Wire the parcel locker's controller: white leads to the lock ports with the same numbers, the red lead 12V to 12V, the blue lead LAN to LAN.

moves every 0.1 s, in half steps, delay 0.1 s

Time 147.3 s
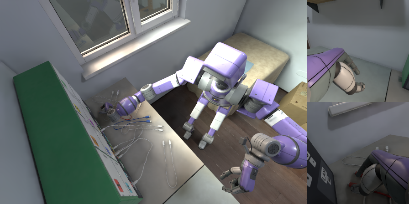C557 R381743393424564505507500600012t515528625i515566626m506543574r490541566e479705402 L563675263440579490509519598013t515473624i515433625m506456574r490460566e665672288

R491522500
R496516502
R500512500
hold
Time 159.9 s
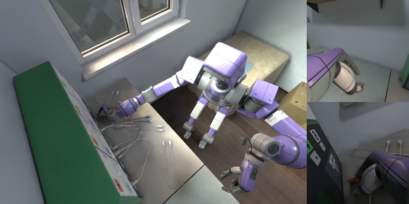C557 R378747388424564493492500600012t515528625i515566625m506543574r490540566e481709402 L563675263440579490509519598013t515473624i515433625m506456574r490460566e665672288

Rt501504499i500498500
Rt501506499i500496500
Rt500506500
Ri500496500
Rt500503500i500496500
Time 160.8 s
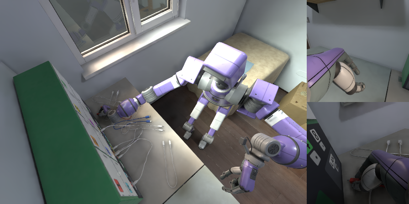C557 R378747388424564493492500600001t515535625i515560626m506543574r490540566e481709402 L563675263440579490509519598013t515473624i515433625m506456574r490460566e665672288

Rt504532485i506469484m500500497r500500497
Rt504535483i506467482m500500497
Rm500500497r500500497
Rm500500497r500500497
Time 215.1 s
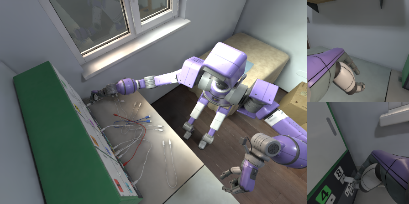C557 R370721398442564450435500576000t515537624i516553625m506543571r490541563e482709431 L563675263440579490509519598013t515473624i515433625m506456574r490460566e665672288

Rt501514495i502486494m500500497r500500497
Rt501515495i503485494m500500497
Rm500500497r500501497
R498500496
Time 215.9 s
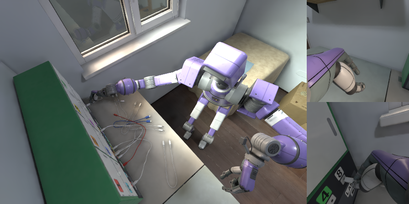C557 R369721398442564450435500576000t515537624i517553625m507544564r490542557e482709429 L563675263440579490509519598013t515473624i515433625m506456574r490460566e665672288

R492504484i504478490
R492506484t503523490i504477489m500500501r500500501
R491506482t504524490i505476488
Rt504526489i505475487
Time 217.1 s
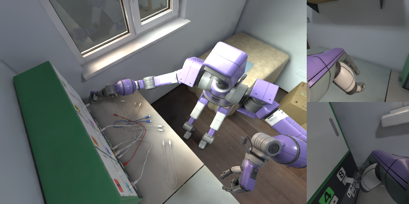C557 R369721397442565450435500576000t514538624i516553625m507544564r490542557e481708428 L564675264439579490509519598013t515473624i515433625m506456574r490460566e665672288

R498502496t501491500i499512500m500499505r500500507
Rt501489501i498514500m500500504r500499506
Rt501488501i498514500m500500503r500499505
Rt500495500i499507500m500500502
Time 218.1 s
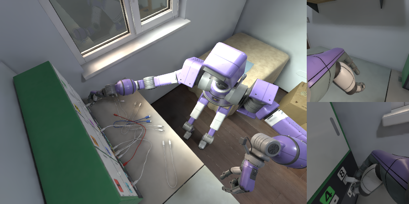C557 R369721397442564450434500576012t515527624i515566625m507543573r490541566e481708429 L563675263440579490509519598013t515473624i515433625m506456574r490460566e665672288

Le485534492
Rm500501501 Le479542490
Le478540491
Le476542492
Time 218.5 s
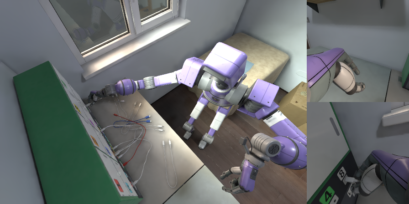C557 R369721397442564450434500576012t515527624i515566625m506543574r490541566e481709429 L563675263440579491509519598013t515473624i515433625m506456574r490460566e661679287

Le470546493
Le461550493
Le459552494
Le467542497
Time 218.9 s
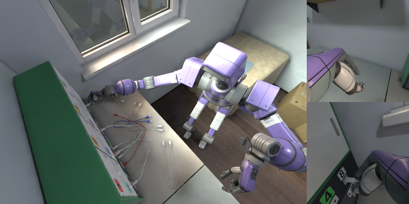C557 R369721397442564450434500576013t515527624i515566625m506544574r490541566e481708429 L563675263440579491509519598013t515473624i515433625m506456574r490460566e656687285

hold
hold
R501500502
hold
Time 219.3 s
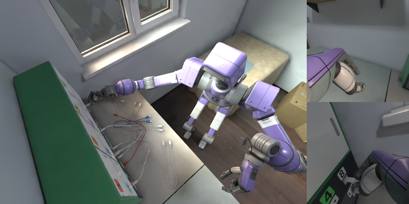C557 R369721397442564450434500576013t515527624i515566625m506544574r490541566e481709429 L563675263440579490509519598013t515473624i515433625m506456574r490460566e652692285

hold
R506494504 L504508495501502502500
R515484512500498500500 L512518489501506502500
R532476524498492501500 L526534480505512504500
R549470531496486502500 L537548472508518507500
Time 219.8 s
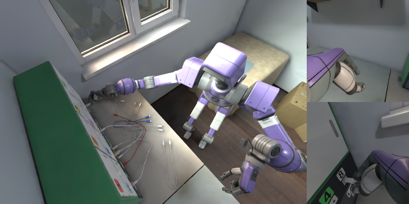C557 R371719399443564449434500575013t515527624i515566625m506544574r490541566e483709434 L565678262439579493512518598013t515473624i515433625m506456574r490460566e658694288

R570478527497476504500 L549564464511526508500
R590490519496468505500 L556574456512530510500
R603502508493464504500 L561580451513532509500e584492558
R606506500493464504500 L561578451513532509500e548504541
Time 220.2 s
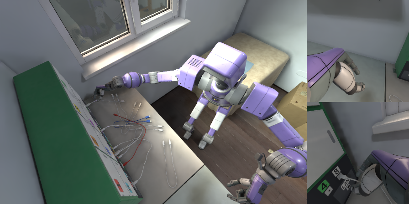C557 R384715403450562439423500564013t515527624i515566625m506544574r490541566e491714447 L574690256435575509527512596013t515473624i515434625m506456574r490460566e674694297

R605508494493462504500 L558580450513532509500e517528525
R605506489493462504500 L556582451515530508500
R605504485493462504500 L552576456514528506500
R606506484492460502500 L546566463512528505500
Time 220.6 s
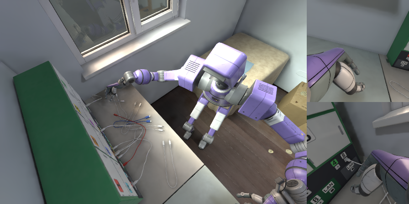C557 R410716402468556424408500539013t515527624i515566625m506544574r490541566e511724459 L588708245435568534549504587013t515473624i515434625m506456574r490460566e677701303

R606506484492460502500 L534550474508522503500
R605506485492462502500 L522536482504514500500
R606506484491460500500 L512522489504506498500
R604506483491460500500 L506508495
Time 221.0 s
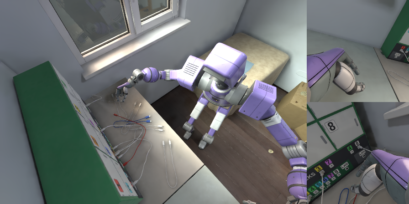C557 R433716398489552415401500512013t515527624i515566625m506544574r490541566e525728465 L594717240439564546561501579013t515473624i515434625m506456574r490460566e672706300

R603506481491462500500
R603506481490462498500
R604506483490460498500
R605506482492460497500
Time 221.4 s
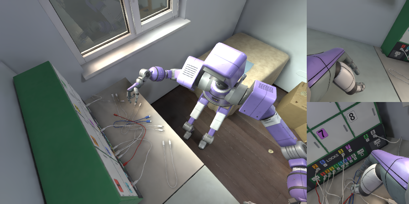C557 R456717394513547413401500486013t515527624i515566625m506544574r490541566e536730467 L595718240439564547561500579013t515473624i515434625m506456574r490460566e672705300

R605506481492460497500
R605506481491460496500
R605506481491460496500
R605504481491462496500
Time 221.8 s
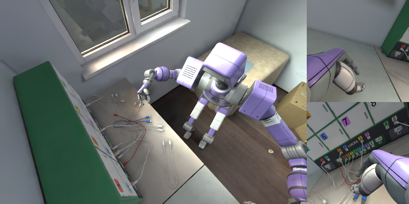C557 R479718391538542417409500459013t515527624i515566625m506544574r490541566e546731467 L595718240439564547561500579013t515473624i515434625m506456574r490460566e672705300

R594504482493466495500
R583504482494470496500
R563504486496478497500
R545502491496486497500
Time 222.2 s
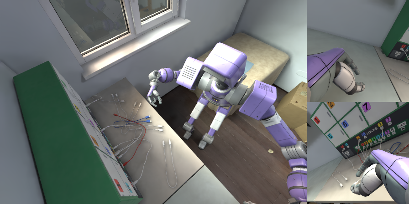C557 R499719387556537426421500439013t515527624i515566625m506544574r490541566e553732467 L595718240439564547561500579013t515473624i515434625m506456574r490460566e672705300

R527502495499492498500
R511502499499496498500
hold
hold
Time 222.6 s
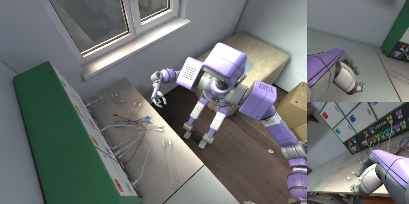C557 R504719387561536429424500435013t515527624i515566625m506544574r490541566e554732467 L595718240439564547561500579013t515473624i515434625m506456574r490460566e672705300

hold
B500499497
B499497491
B499495483
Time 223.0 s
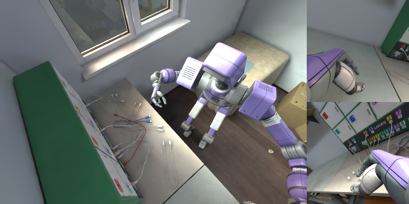C557 R503719388560536428423500436013t515527624i515566625m506544574r490541566e555732468 L593718240440564547562500579013t515473624i515434625m506456574r490460566e670705300

B498493474
B497491465
B496489457
B496487451
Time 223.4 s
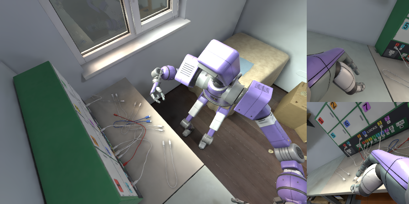C557 R500719401553536423417500444013t515527624i515566625m506544574r490541566e559732475 L575718245445564553569500573013t515473624i515434625m506456574r490460566e658705297

R500500500 B495484444
B495483437
B494482432
B493481428
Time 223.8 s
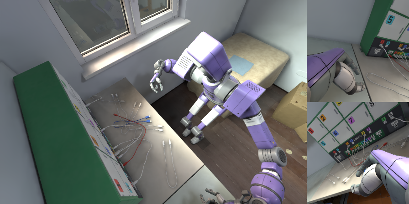C557 R497719425538536415409500459013t515527624i515566625m506544574r490541566e568732487 L543718258455564562581500559013t515473624i515434625m506456574r490460566e634705294

B493479423
B493478420
B493478416
L501500502 B492478417
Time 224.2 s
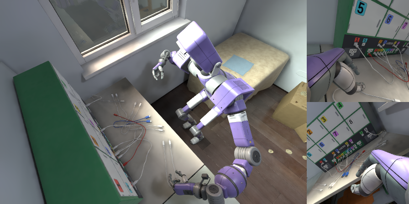C557 R500719456517536408402500482013t515527624i515566625m506544574r490541566e584732500 L506718283471564571592500539013t515473624i515434625m506456574r490460566e603705298

B492477415
B492477415
B492478416
B492479419
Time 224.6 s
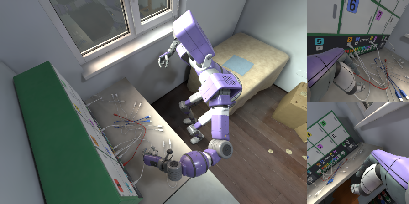C557 R509719485496536407400500504013t515527624i515566625m506544574r490541566e599732508 L477718315487564575599500517013t515473624i515434625m506456574r490460566e579705306

B493479421
B494480426
B494481429
B494482433
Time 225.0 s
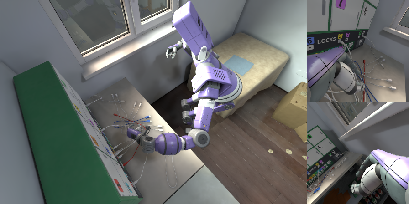C557 R525719511476536410404500526013t515527624i515566625m506544574r490541566e618732514 L456718353504564576600500495013t515473624i515434625m506456574r490460566e552705321

B494483439
B495486447
B496488453
B497489460
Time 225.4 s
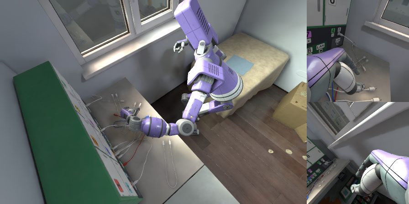C557 R542719528460536415410500543013t515527624i515566625m506544574r490541566e634732515 L446718384517564574597500477013t515473624i515434625m506456574r490460566e534705337

B498491468
B498494477
B499496485
hold
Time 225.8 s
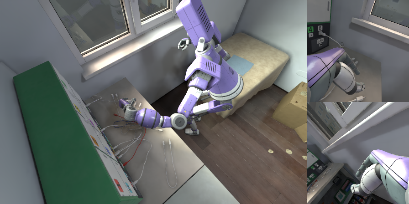C557 R551719536453536419414500551013t515527624i515566625m506544574r490541566e643732514 L442718401524564573595500469013t515473624i515434625m506456574r490460566e525705349

hold
hold
hold
hold
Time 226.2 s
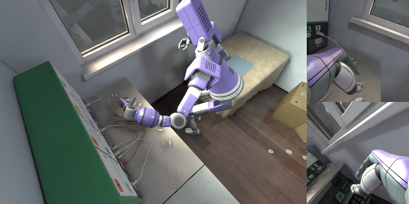C557 R551719536453536419414500551013t515527624i515566625m506544574r490541566e643732514 L442718402524564573595500469013t515473624i515434625m506456574r490460566e525705349

hold
L500512496
L502526490
L503546487500498500500
L503558485500496500500
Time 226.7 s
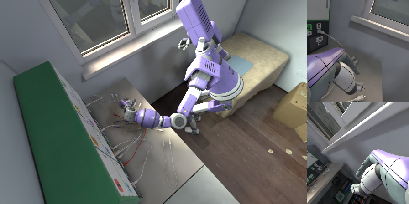C557 R551719536453536419414500551013t515527624i515566625m506544574r490541566e643732514 L442722400524564573595500469013t515473624i515434625m506456574r490460566e525706349

L503566483500496500500
L502564486
L503554492500498500500
L501536497
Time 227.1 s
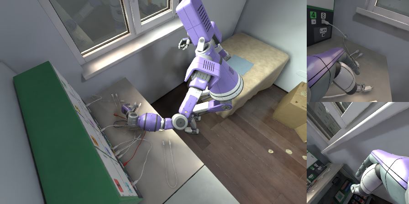C557 R551719536453536419414500551013t515527624i515566625m506544574r490541566e643732514 L443735397522564573596500471013t515473624i515434625m506456574r490460566e528711350

L500520500
L500506500
hold
hold
L505504513500498500500
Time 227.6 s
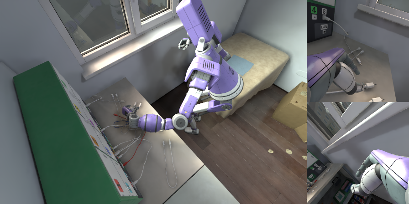C557 R551719536453536419414500551013t515527624i515566625m506544574r490541566e643732514 L443738397522564573596500471013t515473624i515434625m506456574r490460566e529713351

L511510526
L515518539500496500500
L517522543500494500500
L515528533
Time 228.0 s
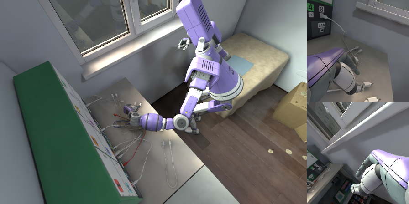C557 R551719536453536419414500551013t515527624i515566625m506544574r490541566e643732514 L445741403520564574596500474013t515473624i515434625m506456574r490460566e532716350

L508528521
L503524510
L501518502
L500510500
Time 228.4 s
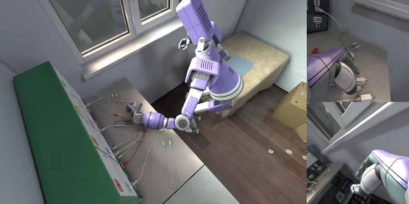C557 R551719536453536419414500551013t515527624i515566625m506544574r490541566e643732514 L447746407519564574597500475013t515473624i515434625m506456574r490460566e534718352

hold
L500500500
hold
Lt500498500i500502500
Lt500496500i500504500
Li500504500
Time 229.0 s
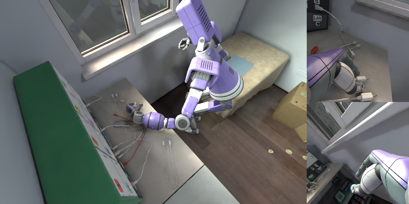C557 R551719536453536419414500551013t515527624i515566625m506544574r490541566e643732514 L447747407519564574597500475011t515472624i515434625m506456574r490460566e534719352

Lt500496500i500504500
Lt500497500i501504500
Lt500497500i501504500
Lt500497500i501504500
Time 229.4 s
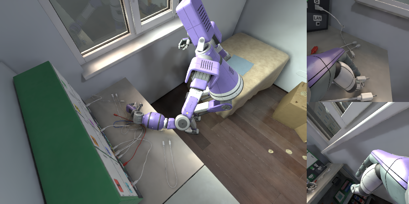C557 R551719536453536419414500551013t515527624i515566625m506544574r490541566e643732514 L447747407519564574597500475004t515467624i516440625m506456574r490460566e534719352

Lt499497500i500504500
Lt500499500i500502500
Lt500494498i500507497m500500498r500499499
Lt501489496i502512495m500500497r500500497
Lt501487495i502513495m500500497
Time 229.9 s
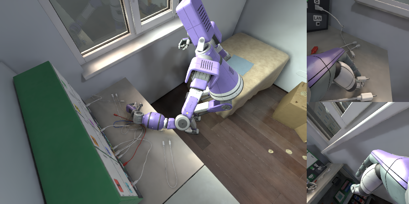C557 R551719536453536419414500551013t515527624i515566625m506544574r490541566e643732514 L447747407519564574597500475002t515466624i516442626m506456574r490460566e534719352

Lt501486496m500500497r500500497
Lm500500497r500500497
Lm500500497r500500497
Lt502487496m500500497r500500497
